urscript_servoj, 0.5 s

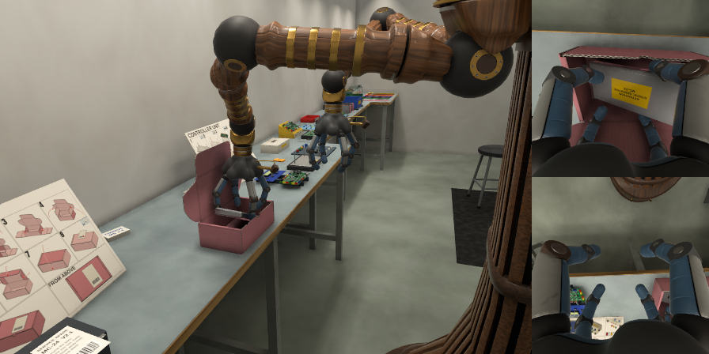R joints 49 109 -110 136 89 -63 38, 482 -182 986, 0 0 -100, 70 71 0, 100, tips 0 -60 178, 60 0 179, 0 60 179, -60 0 179. L joints 20 100 -123 92 97 -58 27, 709 67 882, 4 4 -100, -77 64 -1, 110, tips 0 77 179, 51 0 177, 0 -52 177, -74 -4 179. Torso joints 353. Base. Camera 98 1080 1362, 44 -85 -31, -89 -45 -4
servoj([0.8610, 1.8986, -1.9225, 2.3662, 1.5514, -1.0945, 0.6645]) # right
rq_move(125) # right
set_thumb([0.000, -0.060, 0.178]) # right
set_index([0.060, 0.000, 0.179]) # right
set_middle([0.000, 0.060, 0.179]) # right
set_ring([-0.060, 0.000, 0.179]) # right
servoj([0.3482, 1.7448, -2.1497, 1.5978, 1.6983, -1.0118, 0.4785]) # left
rq_move(112) # left
set_thumb([0.000, 0.077, 0.179]) # left
set_index([0.051, 0.000, 0.177]) # left
set_middle([0.000, -0.052, 0.177]) # left
set_ring([-0.074, -0.004, 0.179]) # left
set_torso([0.353])
set_base([0.000, 0.000, 0.0000])

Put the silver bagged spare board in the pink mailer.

rq_move(124) # right
set_thumb([0.000, -0.060, 0.179]) # right
set_index([0.060, 0.000, 0.178]) # right
set_ring([-0.060, 0.000, 0.178]) # right
rq_move(103) # left
set_thumb([0.000, 0.082, 0.179]) # left
set_index([0.055, 0.000, 0.177]) # left
set_middle([0.000, -0.056, 0.177]) # left
set_ring([-0.078, -0.004, 0.179]) # left
